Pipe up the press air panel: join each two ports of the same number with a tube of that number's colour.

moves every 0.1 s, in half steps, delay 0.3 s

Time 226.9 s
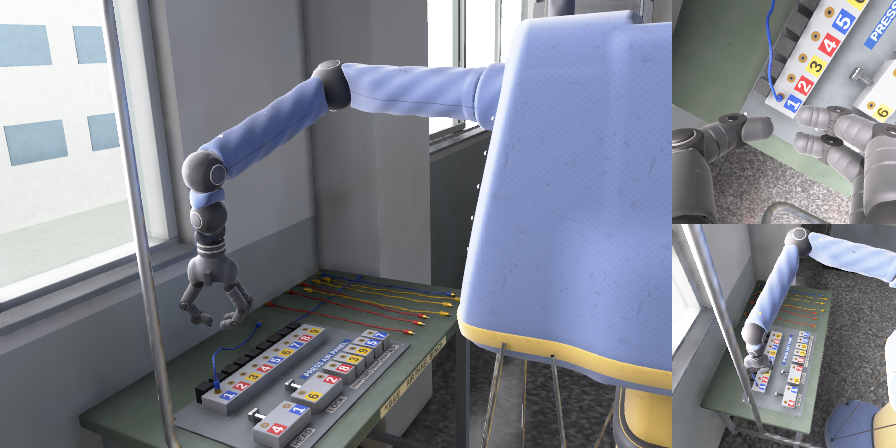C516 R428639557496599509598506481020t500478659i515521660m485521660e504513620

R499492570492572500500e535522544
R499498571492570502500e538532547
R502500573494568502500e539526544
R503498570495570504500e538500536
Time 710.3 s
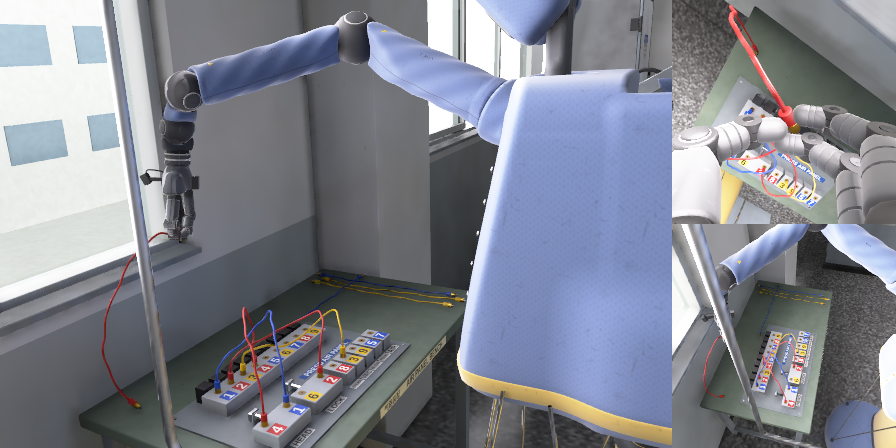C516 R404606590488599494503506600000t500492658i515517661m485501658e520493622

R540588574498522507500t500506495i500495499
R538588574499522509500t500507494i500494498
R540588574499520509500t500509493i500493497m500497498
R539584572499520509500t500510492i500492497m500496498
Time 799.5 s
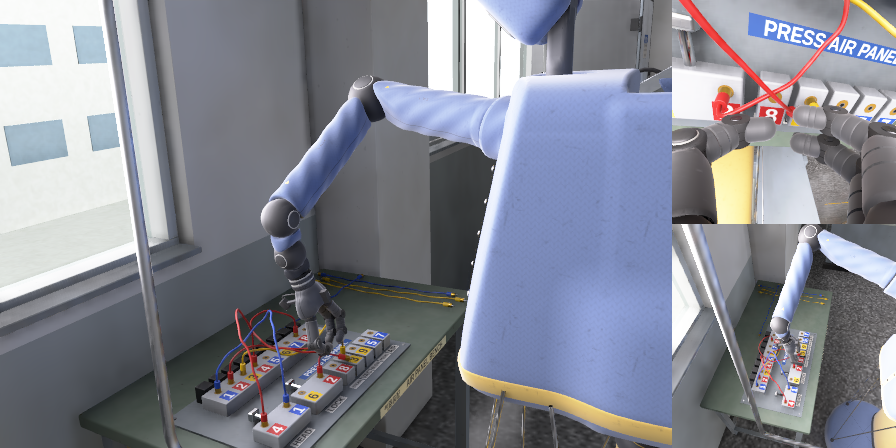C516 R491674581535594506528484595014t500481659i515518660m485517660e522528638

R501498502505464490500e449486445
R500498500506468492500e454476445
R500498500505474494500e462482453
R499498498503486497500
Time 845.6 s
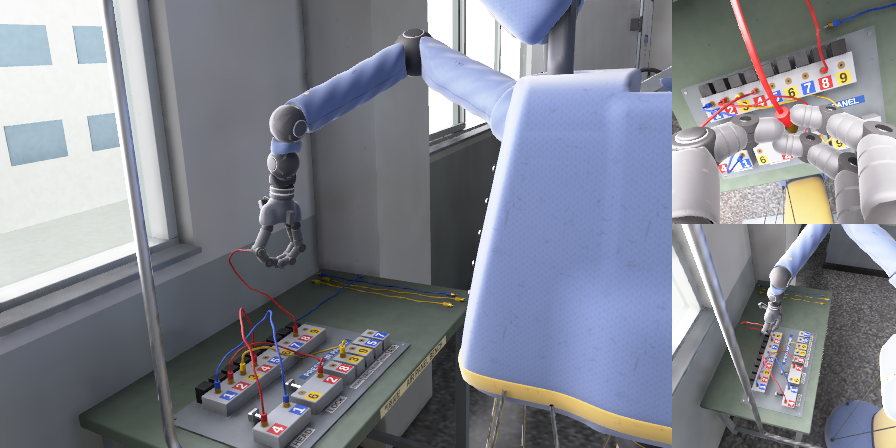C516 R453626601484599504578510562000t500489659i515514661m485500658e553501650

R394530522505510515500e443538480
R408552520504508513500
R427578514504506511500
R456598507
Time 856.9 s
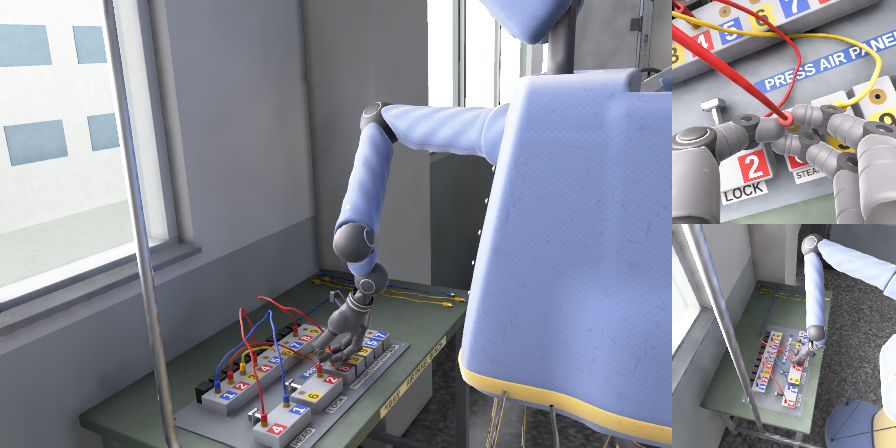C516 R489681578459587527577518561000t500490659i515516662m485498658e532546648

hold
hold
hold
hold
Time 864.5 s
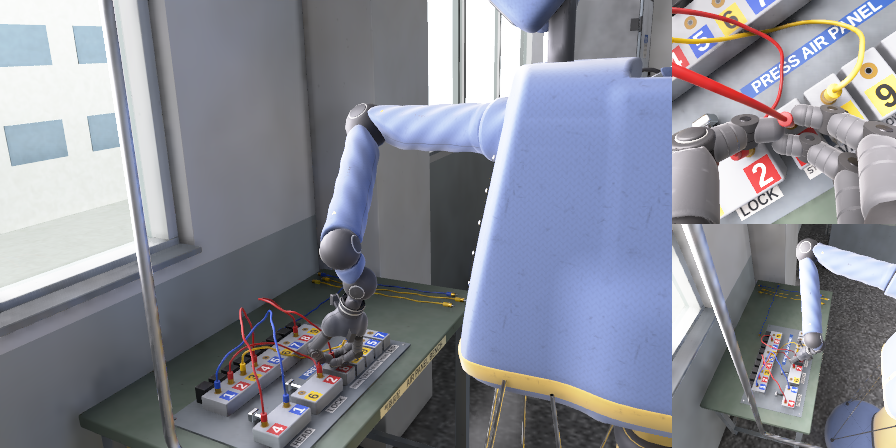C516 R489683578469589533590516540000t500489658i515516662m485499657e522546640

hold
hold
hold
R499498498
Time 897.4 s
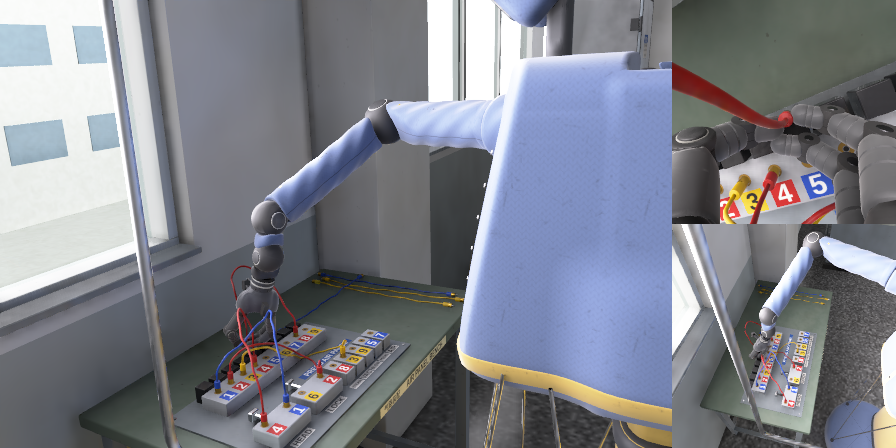C516 R435679599470595511582520553000t500489660i515516662m485498657e535542650

Rt500522483i500475486m500490493
Rt500519486i500478488m500493495
Rt500515490i500481490m500495497
Rt500511493i500484492m500498499
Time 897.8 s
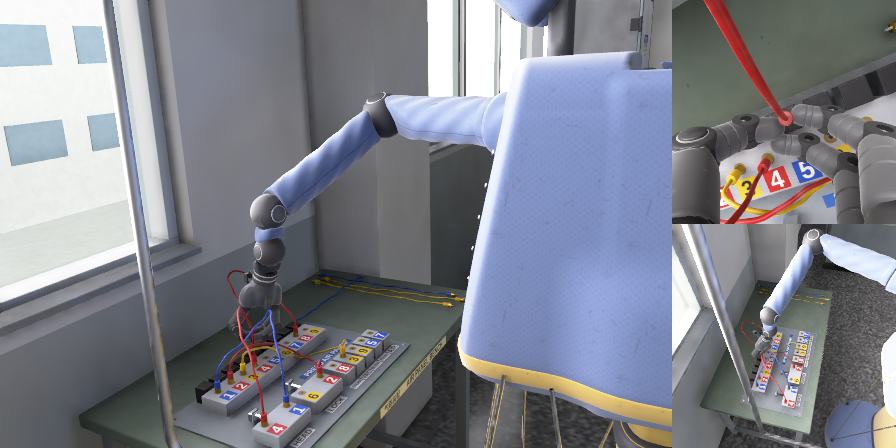C516 R438675599473595515583515554000t500490660i515515662m485498657e534540649

Ri500485492
Rt500511493
hold
hold
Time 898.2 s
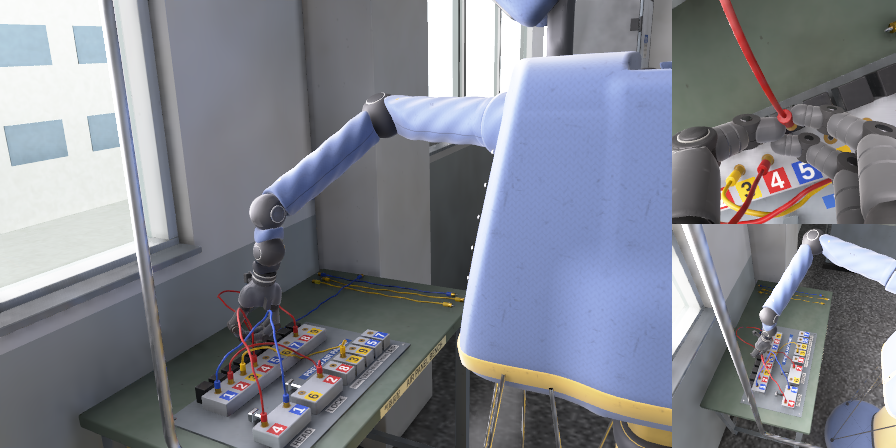C516 R438675599473595515583515554000t500490659i515515662m485498657e534540649

hold
hold
hold
hold
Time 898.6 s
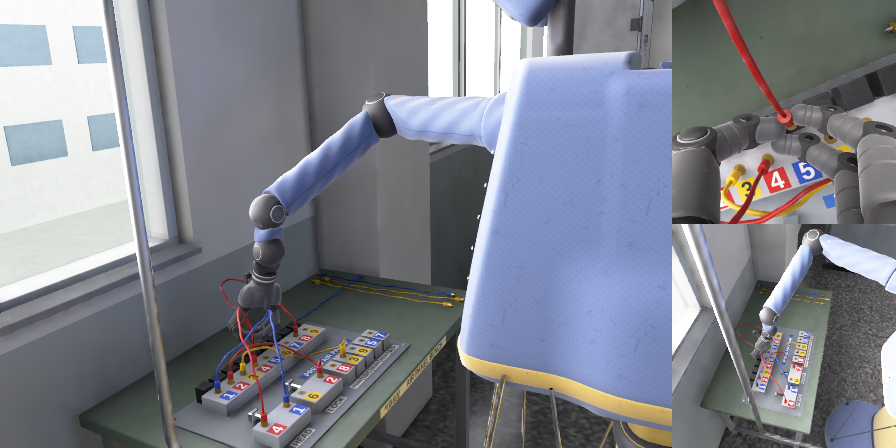C516 R438675599473595515583515554000t500490659i515515662m485498657e534540649

hold
hold
hold
hold
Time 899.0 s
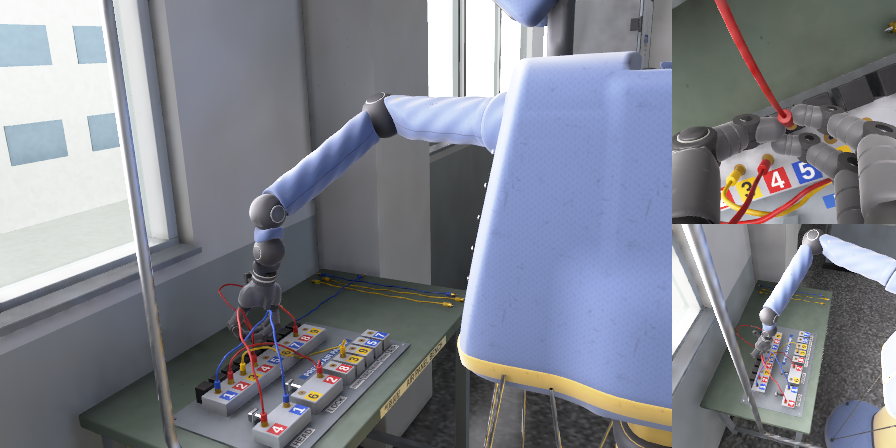C516 R438675599473595515583515554000t500490659i515515662m485499657e534540649

hold
Rt500510493i500484491
hold
hold
hold
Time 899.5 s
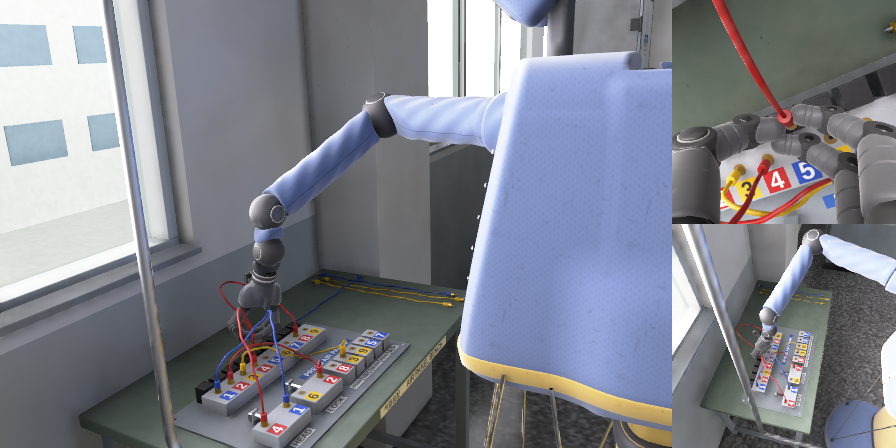C516 R438675599473595515583515554000t500490659i515515662m485499657e534540649

hold
hold
hold
hold
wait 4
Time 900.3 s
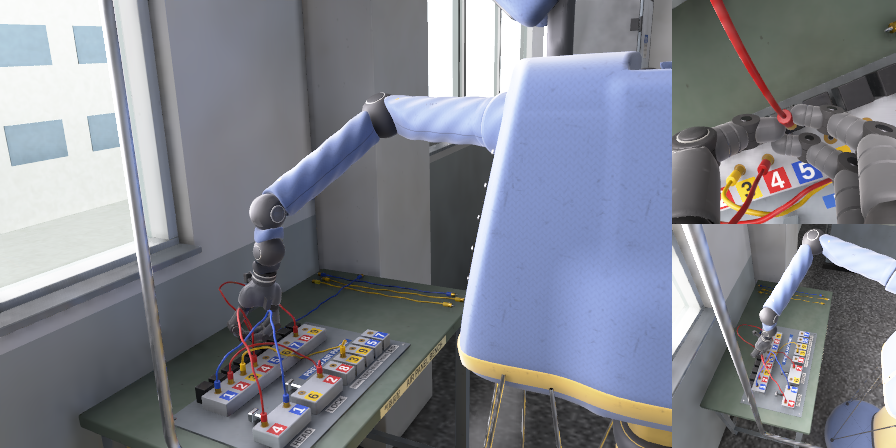C516 R438675599473595515583515554000t500490659i515515662m485499657e534540649

hold
Rt500510494i500483490
Rt500509495i500484490m500498498
R490498501t500508496i500485491m500499499
R478500509t500507497i500486492m500500499
R464504513496500501500t500506497m500501500e492508494
R454508514493500504500t500505497e495514497
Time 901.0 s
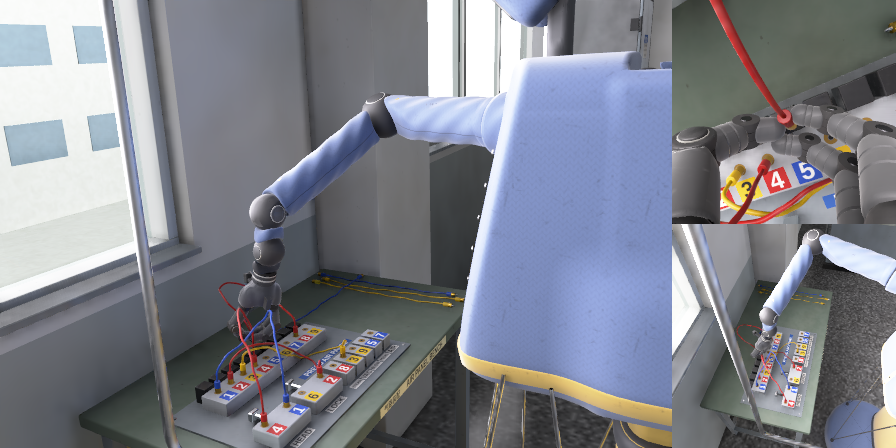C516 R437675600473595515583515554000t500490659i515515662m485499657e533540648

R458508513493500504500i500487492
R468504510495500504500t500506497i500486492
R484504503497500503500t500507496i500486491m500499499
Rt500505499i500488493m500501501
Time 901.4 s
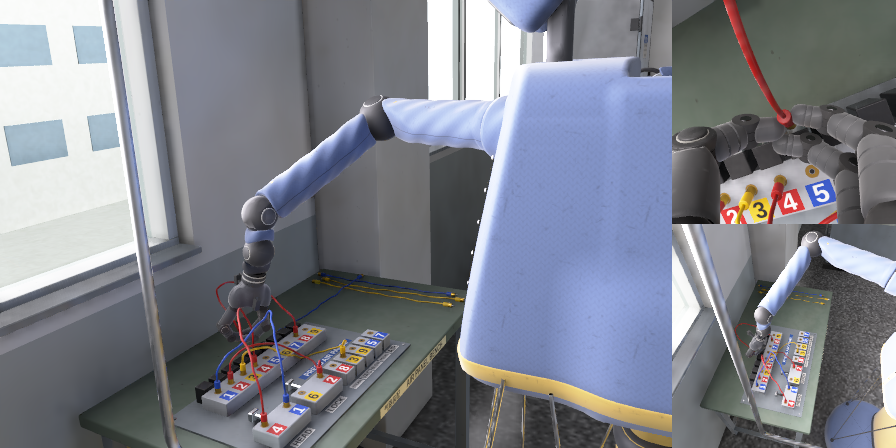C516 R427677603472595511583518553000t500489659i515515662m485500657e532542647

hold
hold
Rt500505498
hold
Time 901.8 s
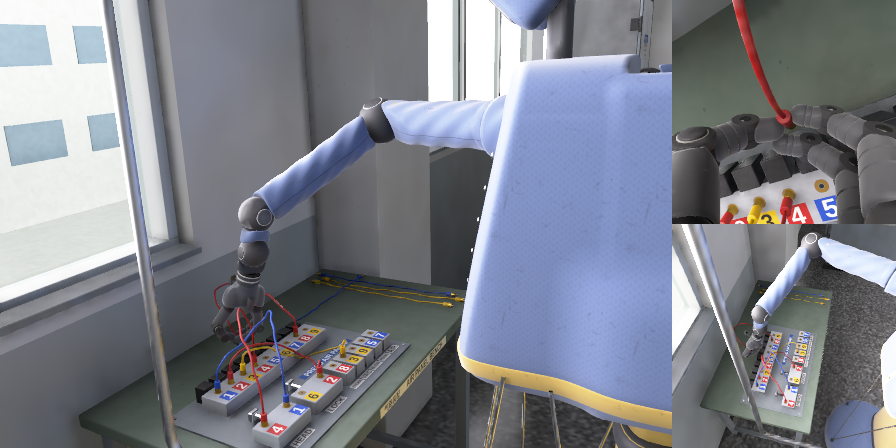C516 R425678604471595510582520553000t500489660i515515662m485500658e532543647

hold
R512502492
R523508487
R524510484501502502500
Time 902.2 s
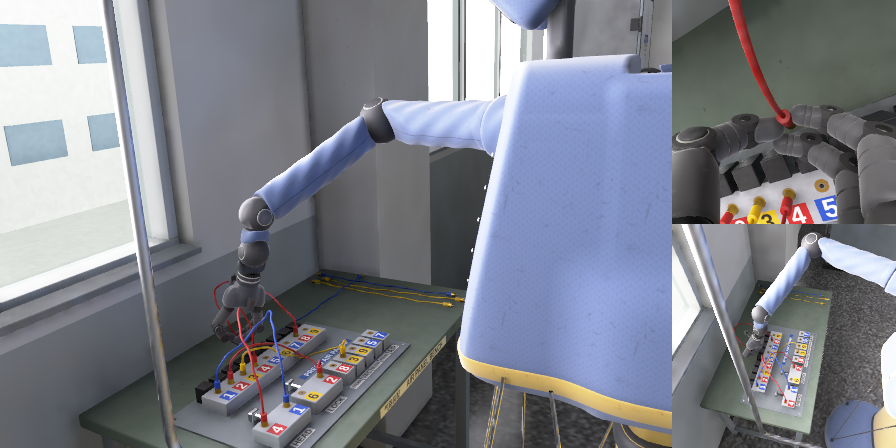C516 R425678604470595510582520553000t500489660i515515662m485500658e532543647

R521508485
R515506489500500500500
R510504493
R508500493
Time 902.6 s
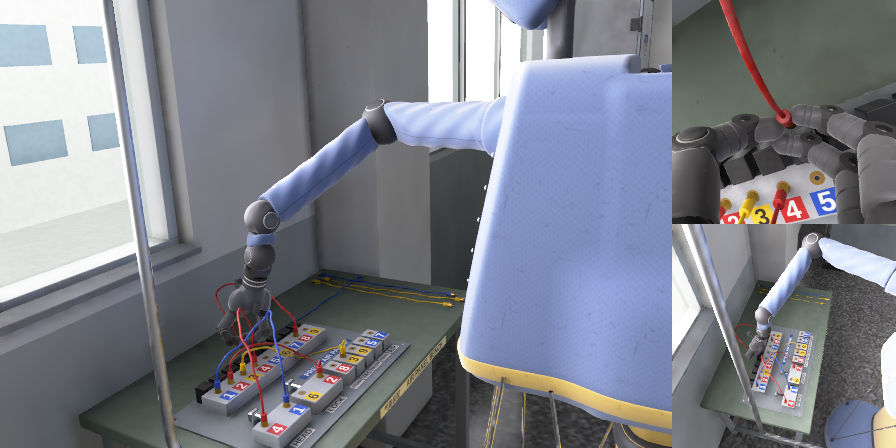C516 R430681601470595510583521552000t500489660i515515662m485500658e534545649

R508498493
R507496496
R507496496
R508496493
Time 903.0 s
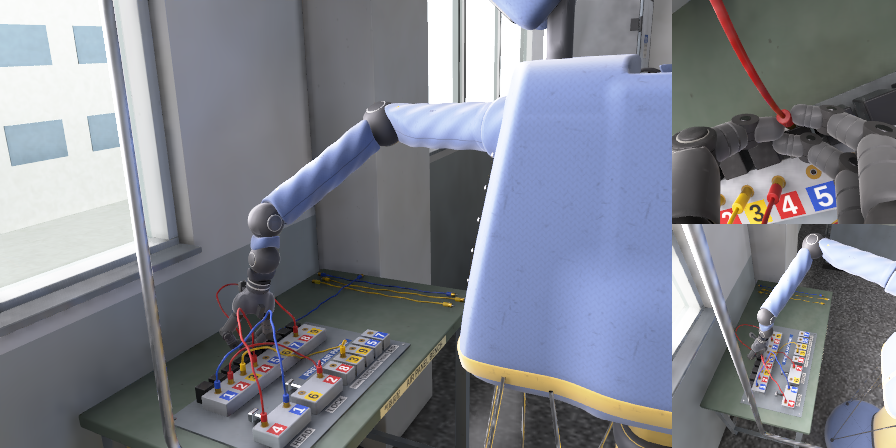C516 R432682600470595510582521553000t500489660i515515662m485500658e534545649

R508498493
R506498494
hold
Rt500507495i500487492m500500499
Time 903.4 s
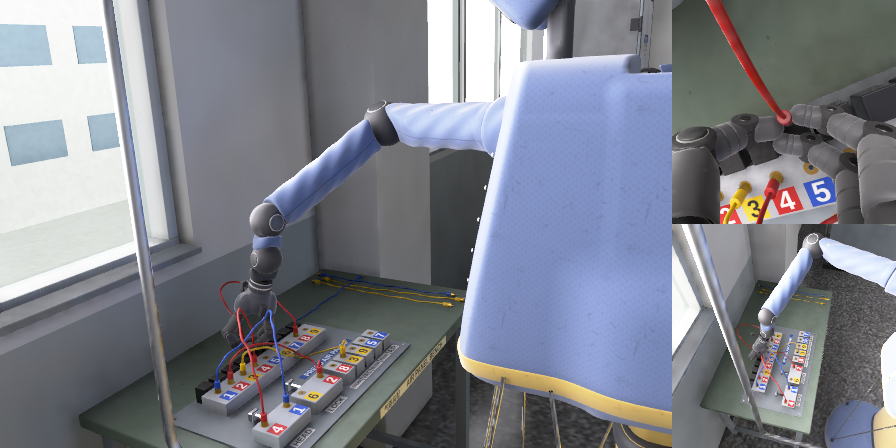C516 R433682600470595510582521553000t500488661i515515662m485500658e535545650

Rt500508495i500486492m500499499
Rt500510494i500486491m500498498
Rt500511494i500485491m500497498
Rt500512493i500484491
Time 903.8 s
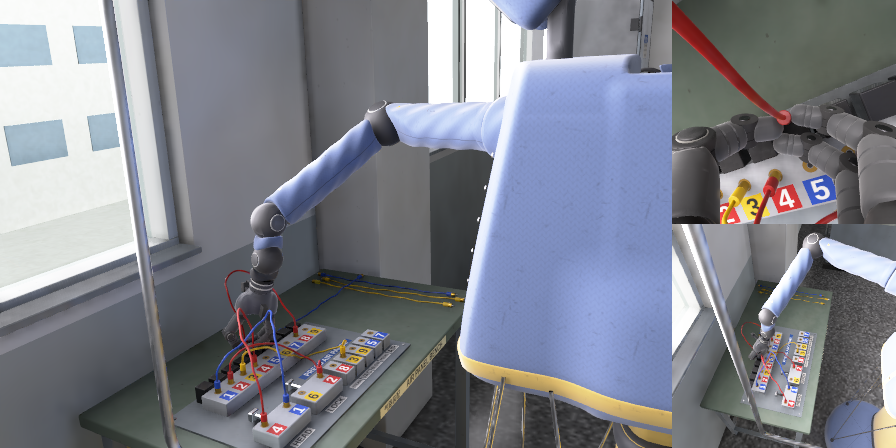C516 R433682599470595510582521553000t500488661i515515662m485500658e535545650

Ri500484490m500496497
Rm500496498
hold
hold
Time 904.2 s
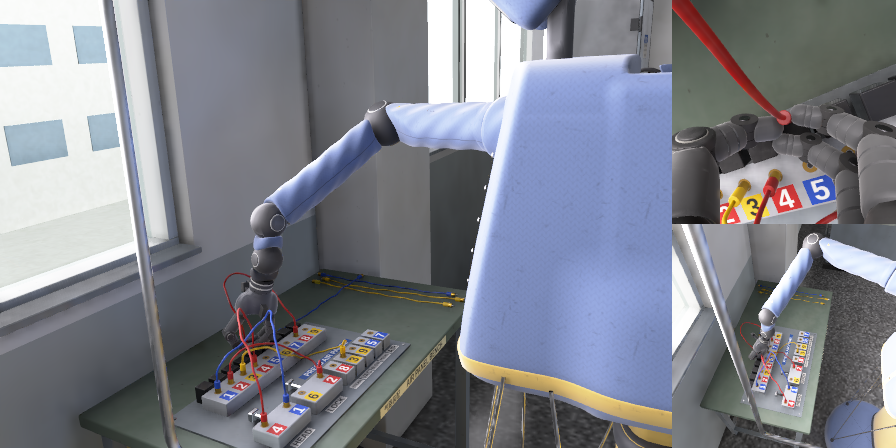C516 R433682599470595510582521553000t500488661i515515662m485500657e535545650

hold
hold
hold
hold
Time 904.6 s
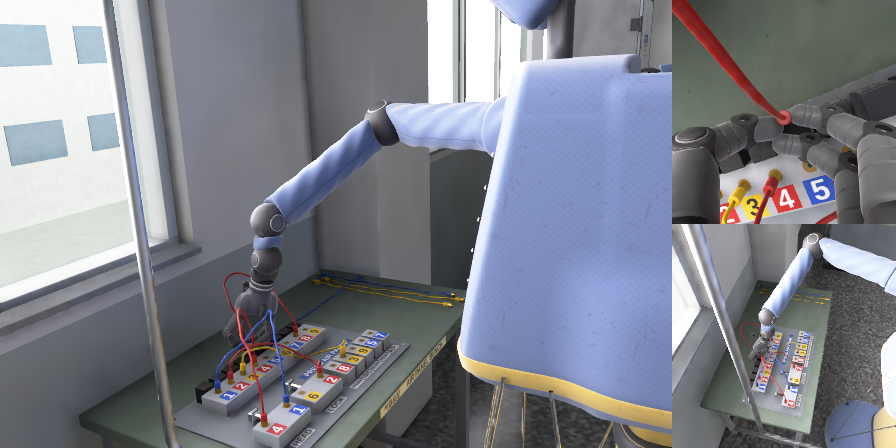C516 R433682599470595510582521553000t500488661i515515662m485499658e535545650

Rt500518488i500479487m500493495
Rt500524483i500475483m500488491
Rt500524482
R503496497i500474483
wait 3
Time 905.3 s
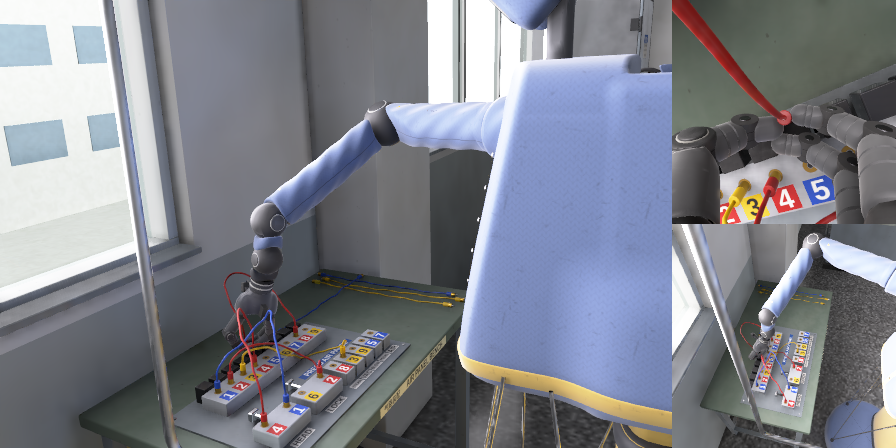C516 R433682599470595510582521553000t500488661i515515662m485498657e535545650

hold
R503494497
R503490497
R501484496
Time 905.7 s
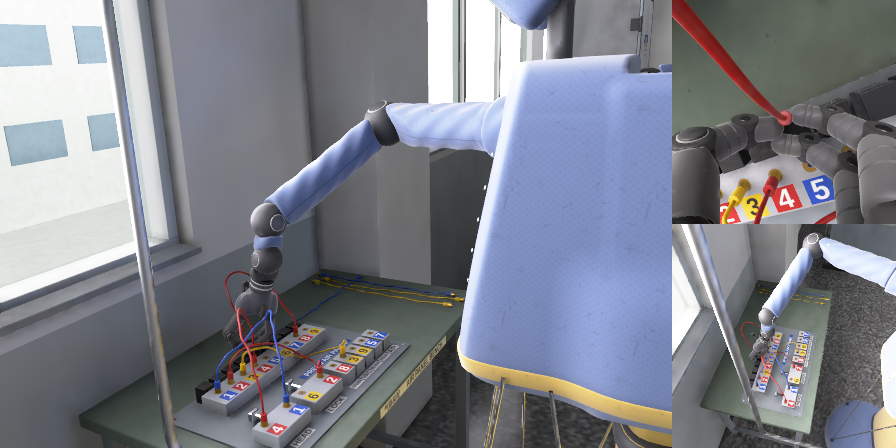C516 R433681599470595510582521553000t500488661i515515662m485498657e535545650

R505478494
R517472495507500496500
R526470496512500492500t500523483i500475483
R518478497t500519486i500477485m500492493
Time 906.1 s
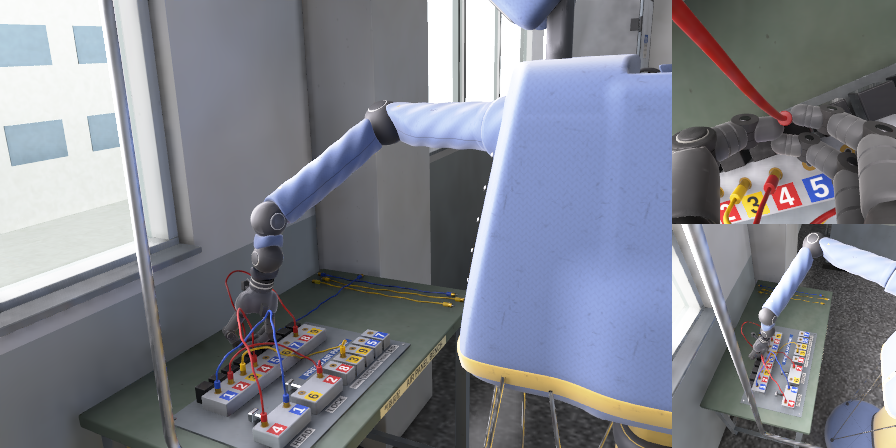C516 R434680599470595510582521553000t500488661i515515662m485498657e536544650

Rt500521486i500476485m500491493
R502498499502500499500
Rt500517488i500479487m500494495
Rt500514491i500481489m500496497
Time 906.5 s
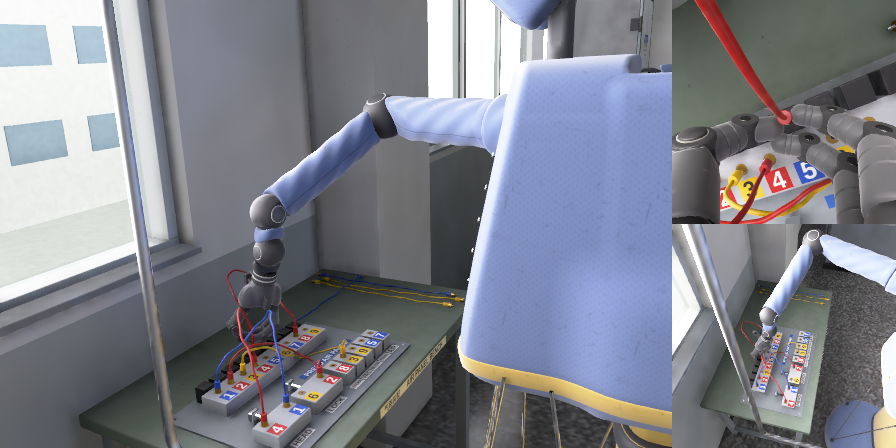C516 R438675599473595515583515554000t500488661i515515662m485498658e534540649

Rt500512493i500483490m500498498
Rt500512492
R501498496
R500498494
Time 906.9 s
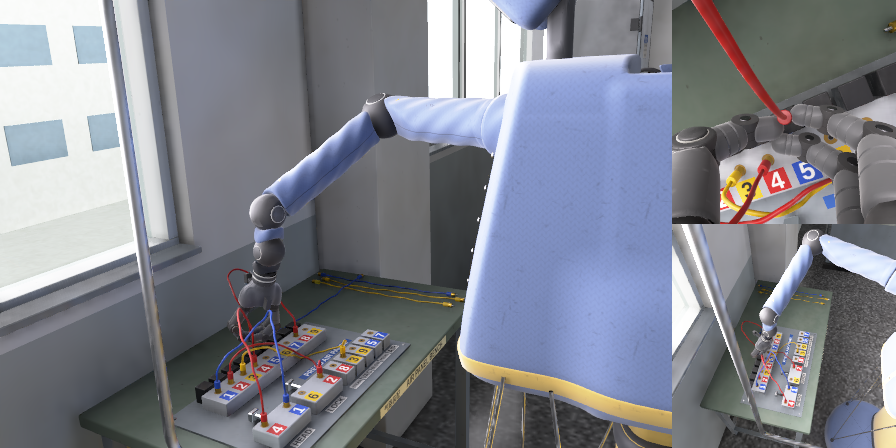C516 R438675599473595516583515554000t500488661i515515662m485499658e534540649

hold
hold
hold
R496476501499500496500
R489450505496500493500e497470497
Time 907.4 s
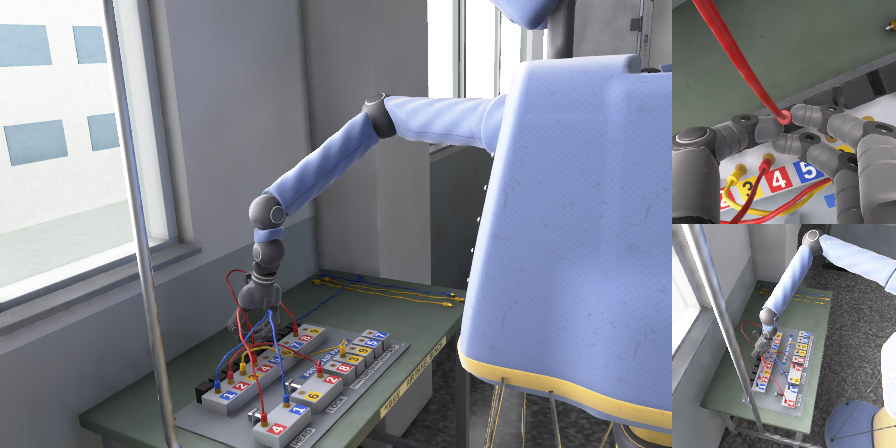C516 R437675599473595516583515554000t500488661i515515662m485499658e533540648

R488420510495500491500t500513491i500482489m500496496e502450499
R493396513495500489500t500512492i500483490m500497497e511440503
R502380514495500491500t500513491i500482489m500496497e523434506
R513378515496500493500t500515490i500480488m500494496e532436509
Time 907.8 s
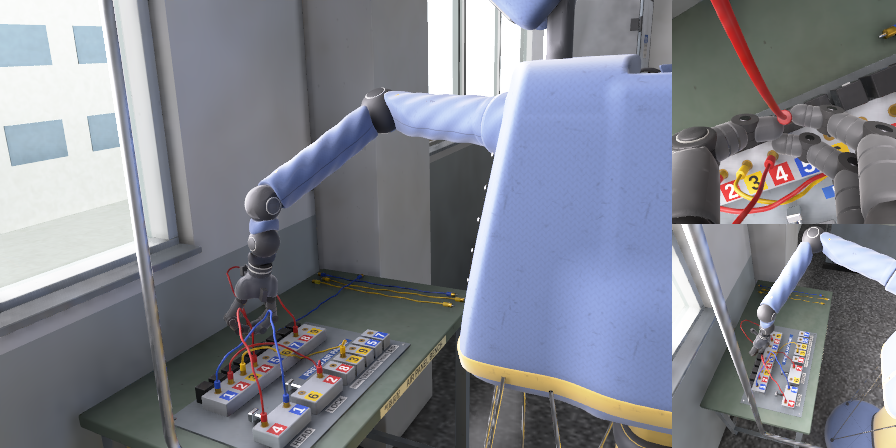C516 R436666601477596514583512554000t500488661i515515662m485499658e533533648

R517370516496502495500t500518488i500479487m500493495e536432510
R526372511498502494500t500520486i500477485m500491493e536432508
R547384498498506494500t500522484i500475484m500490492e543440510
R567398486499510496500t500524482i500474482m500488491e550446514
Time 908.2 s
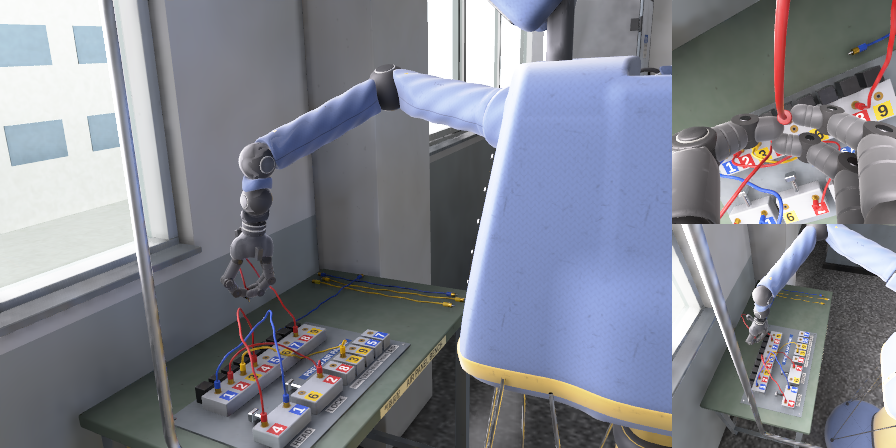C516 R438639604482598510584510553000t500488661i515515662m485499658e541518650

R590418472499514496500e555458516
R605440461499518496500i500473482e553470517
R615466454499520496500e550482518
R617482447499522496500e543488516
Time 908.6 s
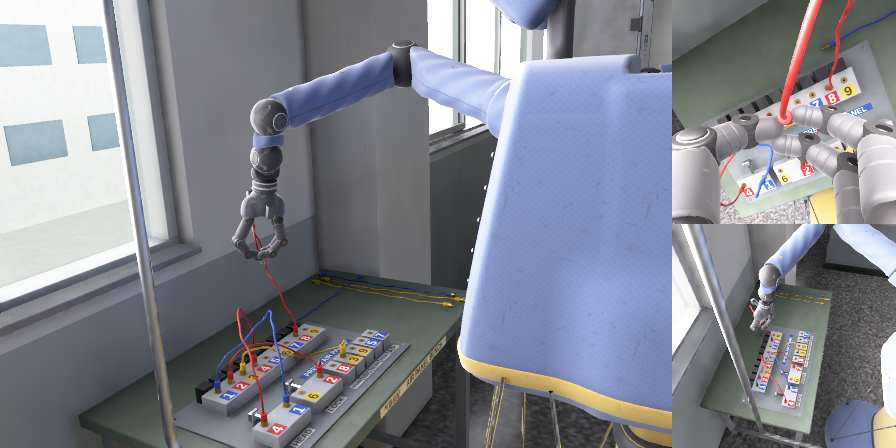C516 R452617602484598510588509547000t500488661i515515662m485498658e552505653

R618494442499522498500e535494512
R614506442501522497500e523490506
R600534438504524501500e490460480
R578564436507524502500e450452459
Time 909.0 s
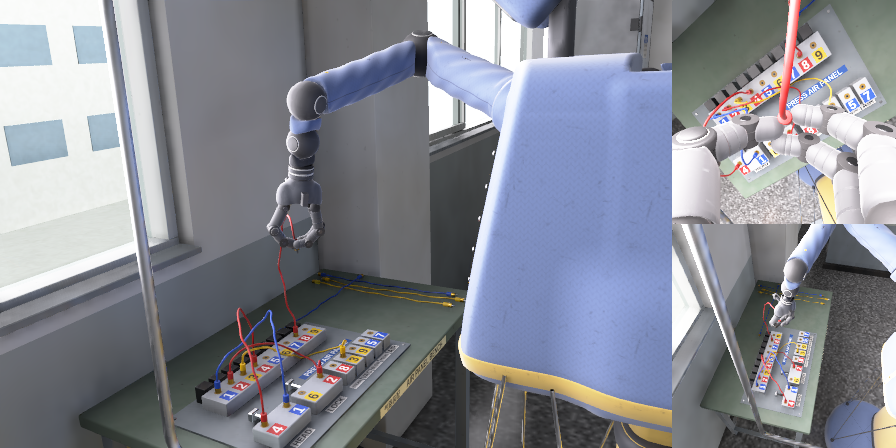C516 R478612592486598512594510532000t500488661i515515662m485498658e562501657

R549588441509522503500e410496455
R522606449512520505500e383544455
R508614458513518507500e373570449
R501612462513516508500e373580441
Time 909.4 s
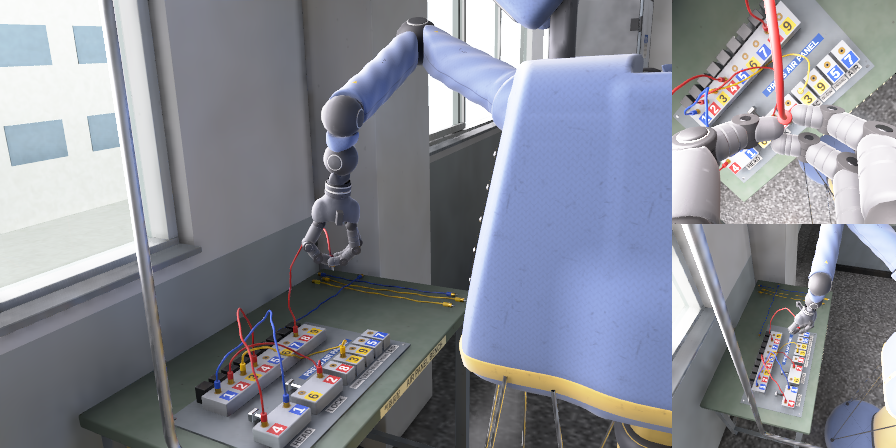C516 R495625580485597520598512516000t500488661i515515662m485498658e550494648

R499610463513514508500e373588428
R498606465514514506500e381592422
R492598473518512505500e392592416
R485586486520508504500e409580415
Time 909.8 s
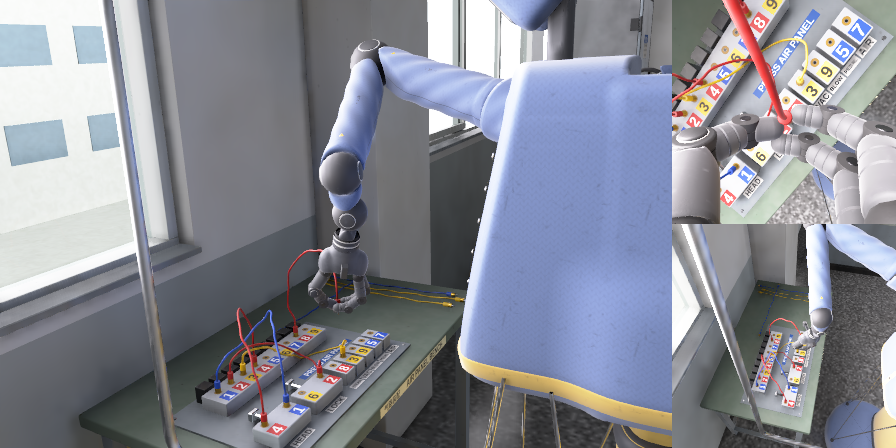C516 R495651572483594531599516504000t500488661i515515662m485498658e520511633

R485566498517504501500e428544418
R487544504515502500500e445510425
R494520502509500501500e469500455
R500502500
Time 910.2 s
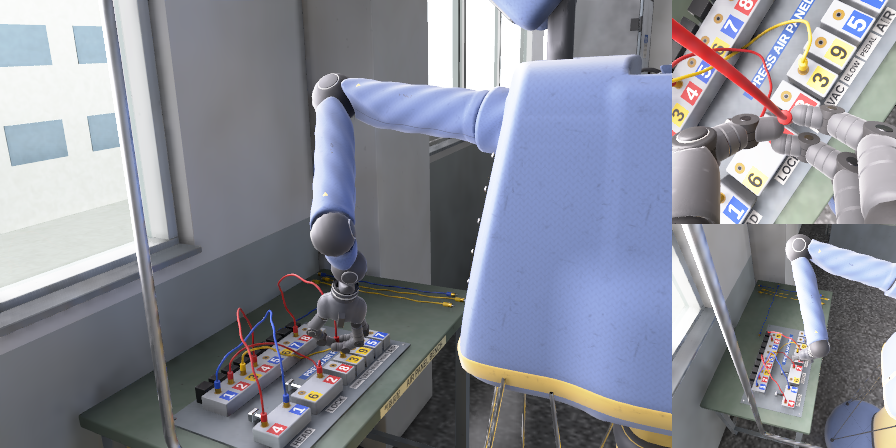C516 R492671569484588544598518500000t500489661i515515662m485498658e499526614

Rt500522483i500474483m500489491
Rt500519486i500477485m500492493
Rt500516489i500479487m500494495
Rt500513492i500482490m500497497
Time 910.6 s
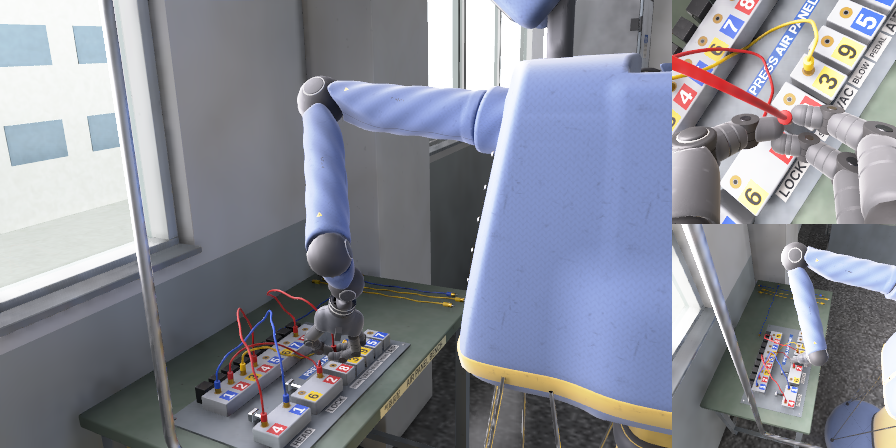C516 R491674570483587547598519501000t500488661i515515662m485498658e495526607

Rt500512492i500483490m500498497
hold
hold
hold
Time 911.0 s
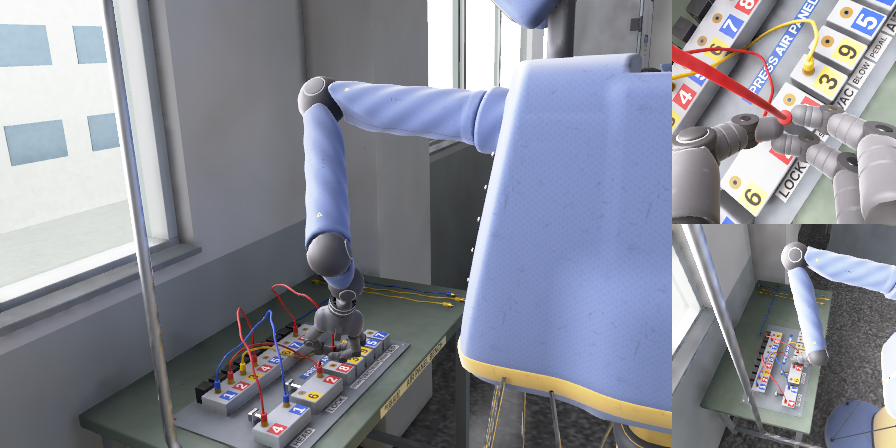C516 R491674570483587547598519501000t500488661i515515662m485499658e494526607

hold
R507476502496496499500e519462519
R516456510489490499500e544438547
R525452519487482498500t500514491i500481489m500495497e574444584
R530454528487478498500t500513491i500482489m500496497
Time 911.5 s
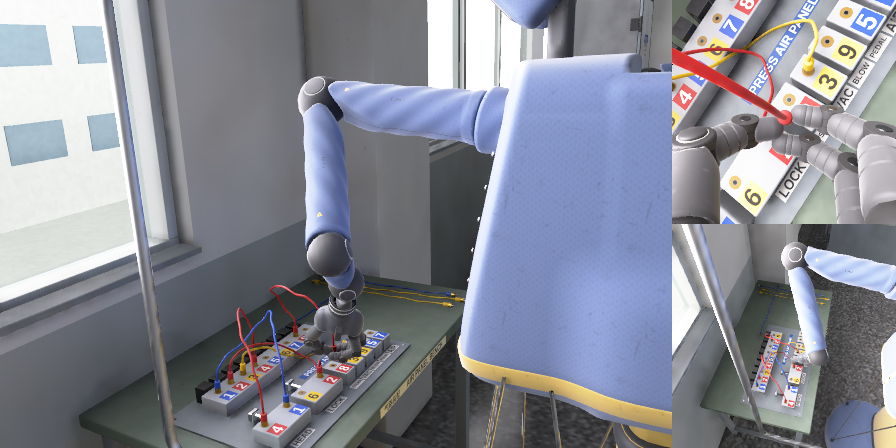C516 R491673570483587547598519501000t500488661i515515662m485499658e496523608

R531454532487478498500t500516489i500479487m500494495
R532464534489476497500t500519487i500477486m500492494
R533482538492474496500t500521485i500476485m500490493
R531490541494474495500t500523483i500474483m500489491
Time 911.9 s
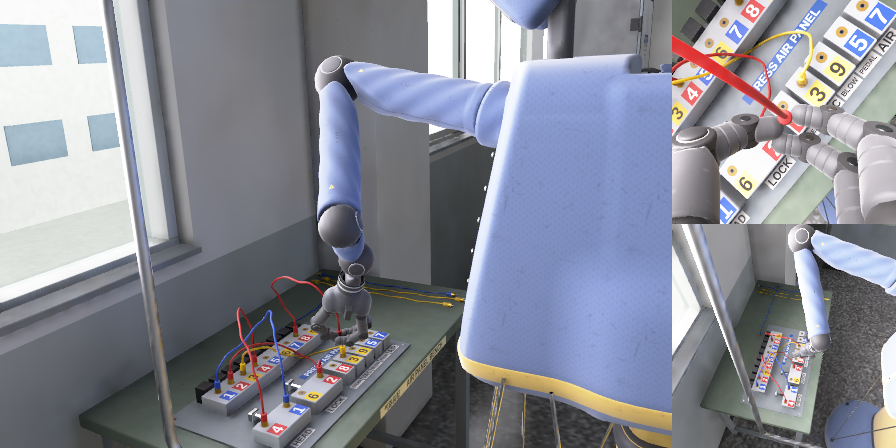C516 R496663575479591536598518513000t500488661i515515662m485499658e514511628

R531492541494476495500t500524482i500473482m500488490
R534492542495476497500e643510590
R535492544495474497500e653512582
R535490546494472495500e659514574
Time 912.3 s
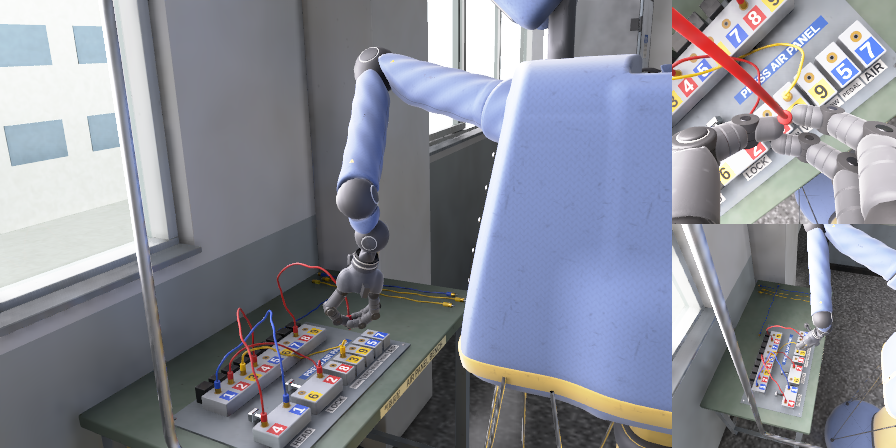C516 R503659585476593526594516531000t500489661i515515662m485498658e540511648

R535490546496472495500
R533492546496474495500
R534494550496472495500
R539494557496470495500
